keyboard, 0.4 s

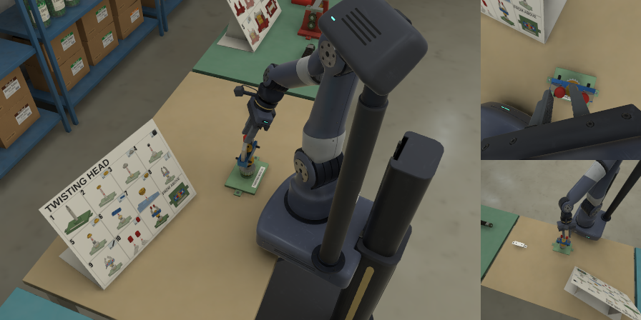R 25 942 995, -37 93 -7, -16 1 99, 29. Base. Camera 1152, 0 73 69, 100 0 0

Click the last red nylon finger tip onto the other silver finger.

> d2 r36 s7
